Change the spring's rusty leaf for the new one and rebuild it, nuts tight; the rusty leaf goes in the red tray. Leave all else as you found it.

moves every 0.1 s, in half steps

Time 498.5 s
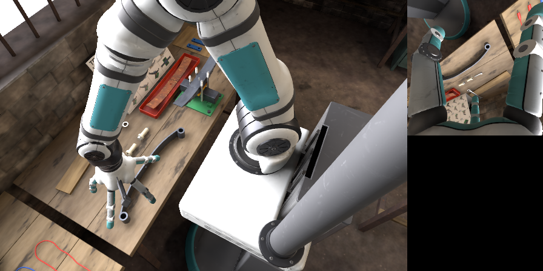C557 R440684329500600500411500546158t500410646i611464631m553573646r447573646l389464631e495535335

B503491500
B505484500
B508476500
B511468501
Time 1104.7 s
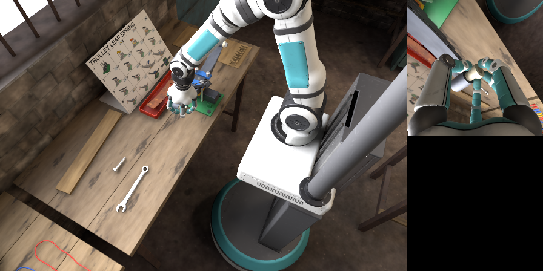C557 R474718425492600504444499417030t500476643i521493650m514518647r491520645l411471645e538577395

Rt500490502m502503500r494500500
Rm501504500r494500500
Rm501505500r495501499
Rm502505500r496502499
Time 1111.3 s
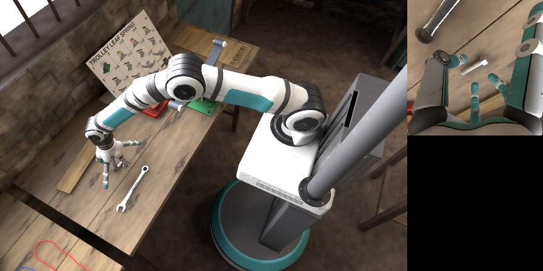C557 R405756384500600500412500547059t500463647i612464630m522531647r477530647l388464630e485629383

R504522501500498500500
R503518501
R503516501
R503512501
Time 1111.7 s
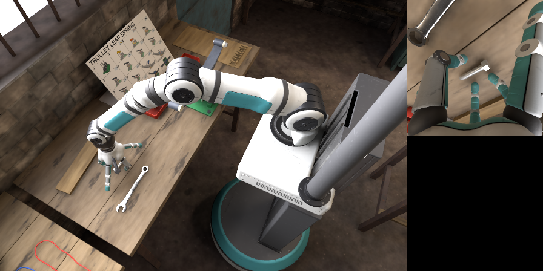C557 R405761384501600500411500546059t500463647i612464630m522531647r477530647l388464630e484633383

R503510501
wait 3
Rm501500500
hold
R503500501
R503502501t500499499
hold
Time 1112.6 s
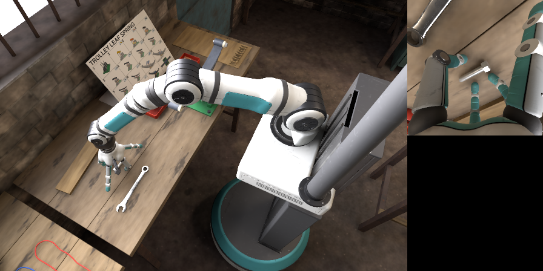C557 R405762384500600500411500546059t500462646i612464630m522530646r478530646l388464630e484634383

hold
Rr501501500
hold
Rt500500501i501500499m499500501r501500501
Rt500504500m497497500r503497500
Rt500504500
Rt500505500m497496500r503496500
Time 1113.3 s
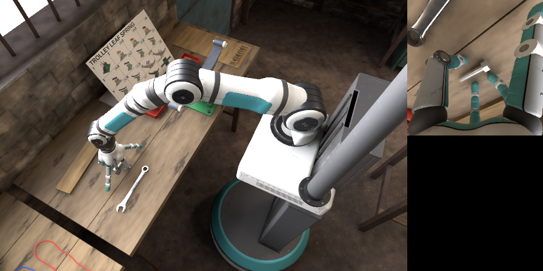C557 R405762384500600500411500546053t500465646i611464631m520528646r480528646l388464630e484634383

Rt500504500m497496500r503496500
Rt500504500
Rt500504500m497496500r503496500
Rt500504500m497496500r503496500
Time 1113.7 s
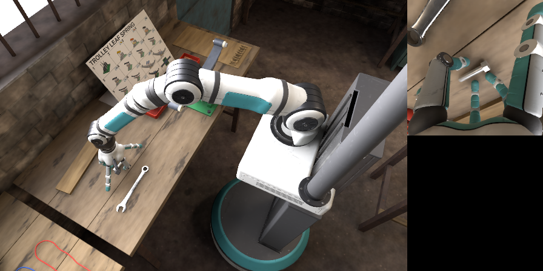C557 R405762385500600500411500546044t500470646i611464631m518524646r482524646l388464630e484634383

Rt500504500
Rt500504500m497496500r503496500
Rt500504500m497496500r503496500
Rt500504500
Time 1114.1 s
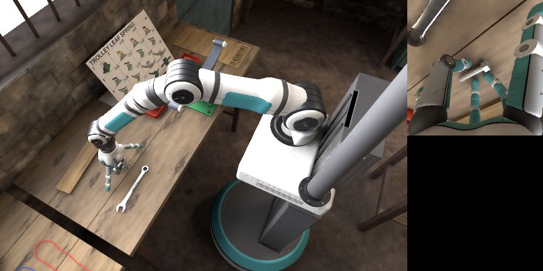C557 R405762385500600500411500546034t500475646i611464631m515520646r485520646l388464630e484634383

Rt500504500m497496500r503496500
Rt500504500m497496500r503496500
Rt500504500r503496500
Rt500504500m497496500r503496500
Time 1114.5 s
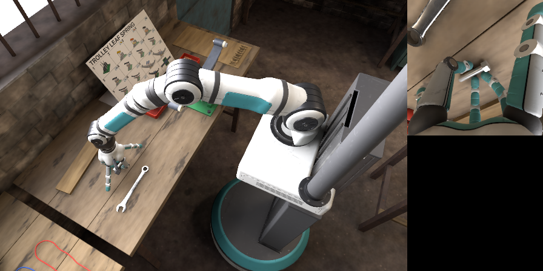C557 R405762385500600500411500546024t500480646i611464631m512517646r488516646l388464630e484634383

Rt500504500m497496500r503496500
Rt500504500r503496500
Rt500504500m497496500r503496500
Rt500504500m497496500r503496500
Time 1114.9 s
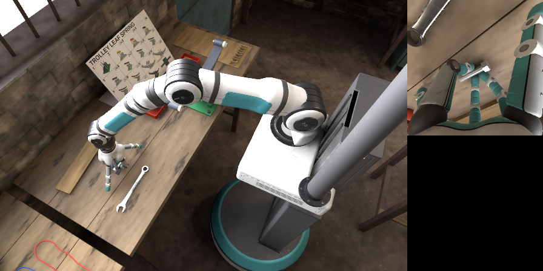C557 R405762385500600500411500546014t500484646i611464631m509512646r491512647l388464630e484634383

Rt500504500m497496500r503496500
Rt500501500m497496500r500499500
Rt500503498m499498498r502498498
Rt500508495i499500500m496494496r505494496l503501503
Rt500514492i496501503m494491493r508490493l506502505
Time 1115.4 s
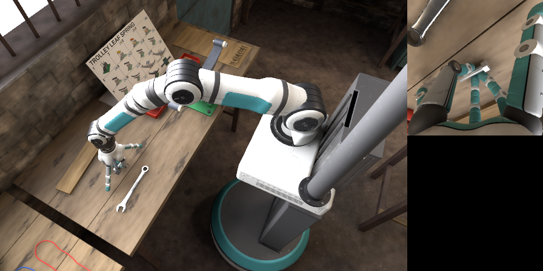C557 R405762384500600500411500546010t500486646i611464631m507510646r493510646l388464630e484634383

Rt500515491i494502505m493490492r508489492
Rt500514492i495502504m493490493l506502505
Ri497501503r506489493l506502505
Ri498500501l506502504
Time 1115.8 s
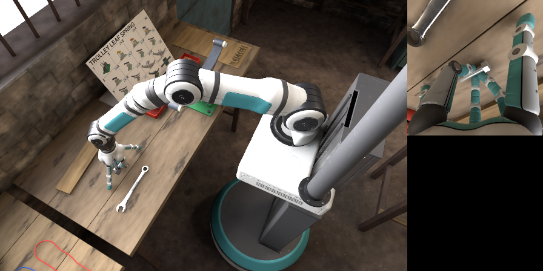C557 R405762384500600500411500546008t500487646i601467639m507510646r494510646l395466636e484634383

Ri499500500l506502504
Ri498500501l506502504
Ri495502503l507502504
hold
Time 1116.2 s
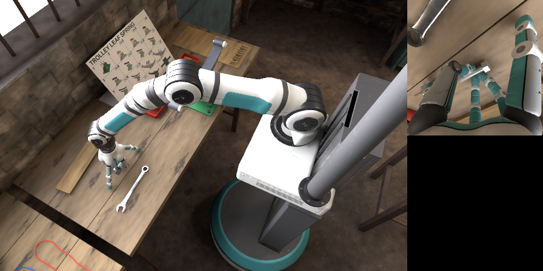C557 R405762384500600500411500546008t500487646i599468640m507510646r494510646l403468641e484634383

Ri495502503l507502504
Ri496501502l506502503
R504498501
R504492501
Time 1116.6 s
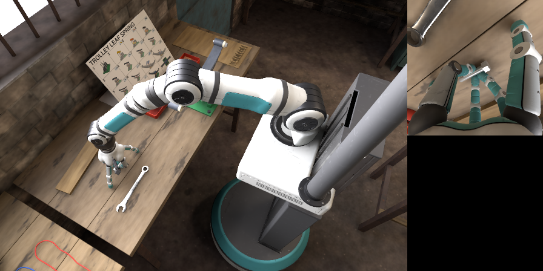C557 R405762384500600500411500546008t500487646i593470643m507510646r494510646l410471645e484634383

R502484499i497501501
R502468499
R503458501
R503458501i498501501
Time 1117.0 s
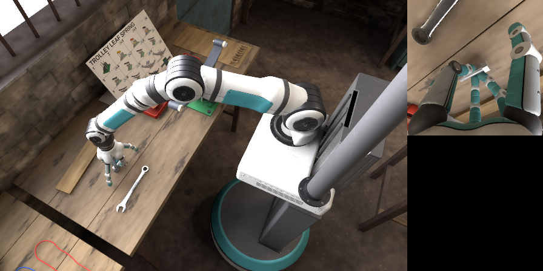C557 R405757384500600500411500546008t500487646i590471644m507510646r493509646l411471645e485630383

R503466501
R502480499
R503492501
hold
